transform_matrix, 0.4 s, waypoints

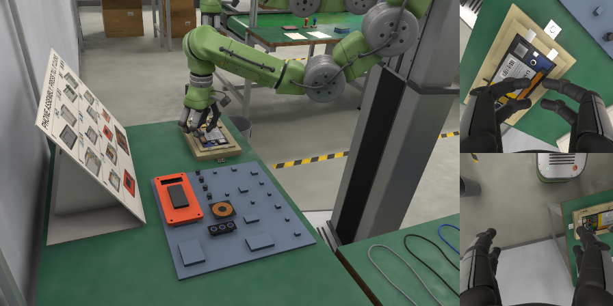R 472 -241 213, 0 0 -100, 0 100 0, 126, tips 18 -74 147, 18 74 147, -18 74 147, -18 -74 147. L 519 70 40, 2 -2 -100, 65 76 0, 15, tips 18 15 131, 18 -15 130, -18 -15 130, -18 15 130. Camera 558 938 537, -12 -83 -54, -99 12 5
right matrix: -1.000 0.000 -0.002 0.472 0.000 1.000 0.000 -0.241 0.002 0.000 -1.000 0.213; gripper: 0.126; thumb: 0.018 -0.074 0.147; index: 0.018 0.074 0.147; middle: -0.018 0.074 0.147; ring: -0.018 -0.074 0.147
left matrix: -0.761 0.648 0.022 0.519 0.647 0.762 -0.022 0.070 -0.031 -0.003 -1.000 0.040; gripper: 0.015; thumb: 0.018 0.015 0.131; index: 0.018 -0.015 0.130; middle: -0.018 -0.015 0.130; ring: -0.018 0.015 0.130

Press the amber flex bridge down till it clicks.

right matrix: -1.000 0.000 -0.002 0.472 0.000 1.000 0.001 -0.241 0.002 0.001 -1.000 0.213
left matrix: -0.925 0.380 0.019 0.524 0.380 0.925 -0.010 0.065 -0.021 -0.002 -1.000 0.040; gripper: 0.014; index: 0.018 -0.015 0.131
